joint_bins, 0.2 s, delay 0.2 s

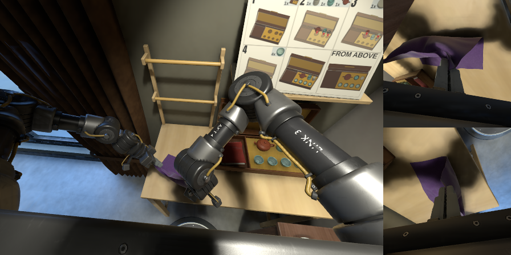R joints 87 -17 -124 123 -69 -34 -17, 311 12 134, 24 11 -96, -88 43 -18, 2. L joints 81 45 -124 112 -27 -4 -84, 403 185 105, -3 -51 -86, 77 53 -34, 2. Torso joints 889. Base. Head 5 52. Camera 124 8 759, 62 5 -78, 8 -100 0

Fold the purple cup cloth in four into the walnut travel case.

124 145 132 121 144 136 99 9 127 124 129 120 126 135 130 9 128 128 128 128 128 128
